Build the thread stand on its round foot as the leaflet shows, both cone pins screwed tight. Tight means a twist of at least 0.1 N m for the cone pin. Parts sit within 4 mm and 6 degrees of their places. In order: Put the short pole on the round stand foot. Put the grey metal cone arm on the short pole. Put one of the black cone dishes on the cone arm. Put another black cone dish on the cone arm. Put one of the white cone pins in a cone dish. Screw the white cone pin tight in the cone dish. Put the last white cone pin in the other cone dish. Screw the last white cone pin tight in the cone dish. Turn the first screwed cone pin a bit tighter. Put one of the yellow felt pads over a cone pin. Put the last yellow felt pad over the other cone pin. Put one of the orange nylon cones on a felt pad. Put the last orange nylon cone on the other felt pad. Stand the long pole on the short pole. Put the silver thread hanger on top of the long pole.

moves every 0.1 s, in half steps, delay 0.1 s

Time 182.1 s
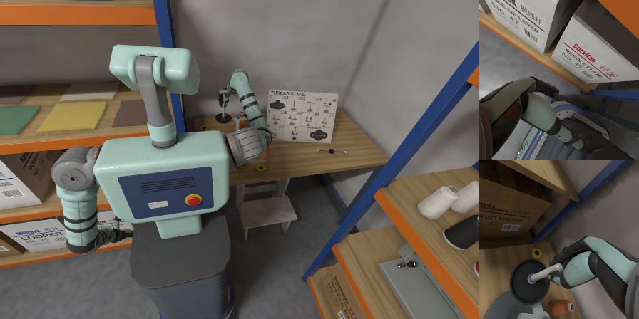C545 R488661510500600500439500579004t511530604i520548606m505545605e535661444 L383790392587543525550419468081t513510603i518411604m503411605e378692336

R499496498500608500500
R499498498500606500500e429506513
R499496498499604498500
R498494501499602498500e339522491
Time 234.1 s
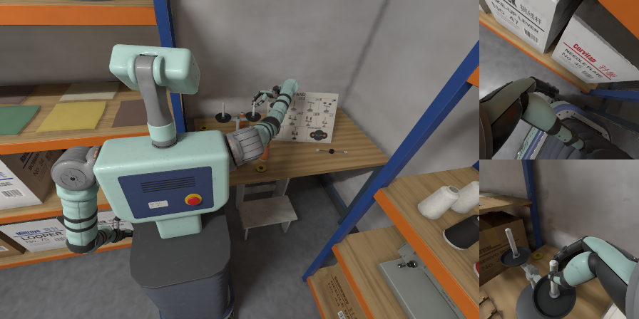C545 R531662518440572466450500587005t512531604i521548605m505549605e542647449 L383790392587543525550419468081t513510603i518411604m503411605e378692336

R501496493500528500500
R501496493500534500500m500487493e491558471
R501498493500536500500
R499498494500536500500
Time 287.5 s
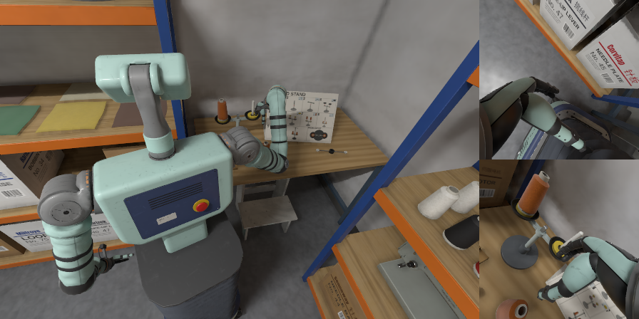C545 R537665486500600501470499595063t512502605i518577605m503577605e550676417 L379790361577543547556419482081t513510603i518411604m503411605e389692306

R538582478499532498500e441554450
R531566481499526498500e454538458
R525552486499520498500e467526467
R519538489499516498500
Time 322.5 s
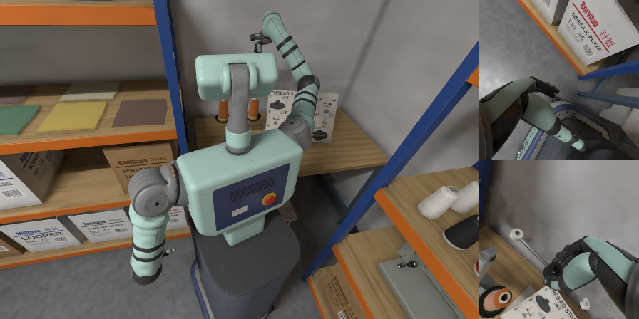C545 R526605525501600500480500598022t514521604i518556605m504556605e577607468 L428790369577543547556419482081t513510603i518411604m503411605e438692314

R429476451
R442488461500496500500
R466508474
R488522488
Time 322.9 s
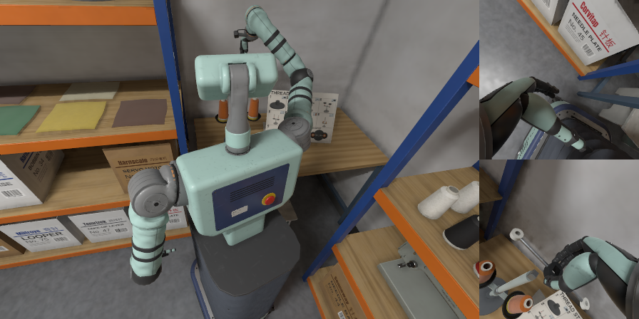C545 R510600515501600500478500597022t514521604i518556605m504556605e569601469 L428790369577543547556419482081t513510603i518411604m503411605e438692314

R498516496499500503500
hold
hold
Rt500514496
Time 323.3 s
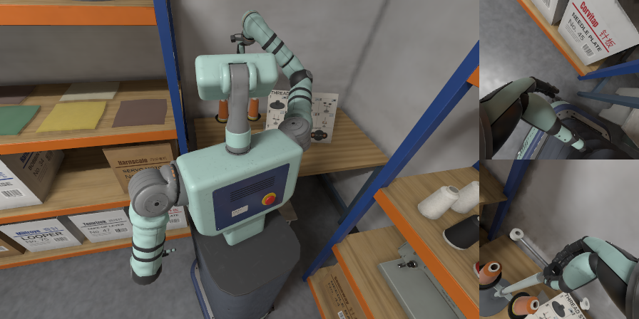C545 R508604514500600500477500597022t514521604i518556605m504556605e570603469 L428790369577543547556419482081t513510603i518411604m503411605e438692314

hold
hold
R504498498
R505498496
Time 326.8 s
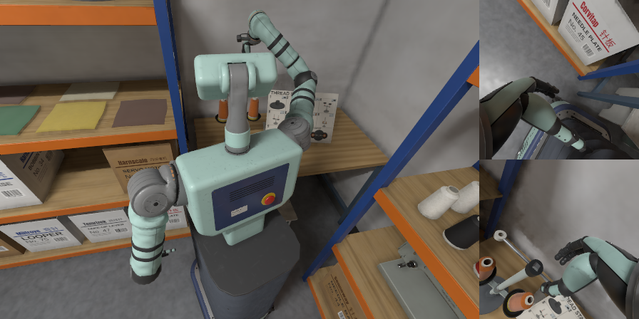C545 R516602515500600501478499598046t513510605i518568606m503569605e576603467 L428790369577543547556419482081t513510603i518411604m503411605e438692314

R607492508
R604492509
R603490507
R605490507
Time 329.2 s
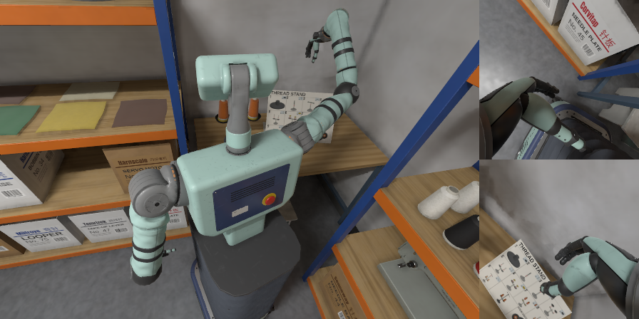C545 R590598520500600501478499598046t513510605i518569606m503569605e609604446 L428790369577543547556419482081t513510603i518411604m503411605e438692313

hold
hold
hold
hold
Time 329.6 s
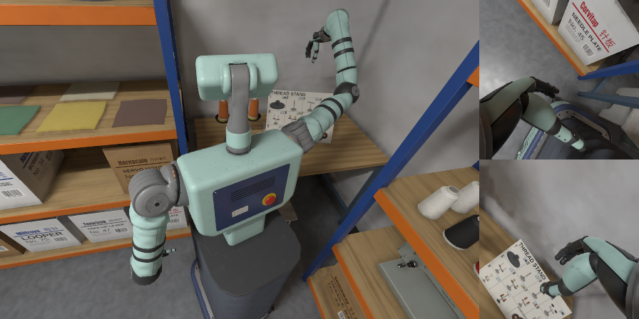C545 R590598520500600501478499598046t513510605i518569606m503569605e609604446 L428790369577543547556419482081t513510603i518411604m503411605e438692313

done
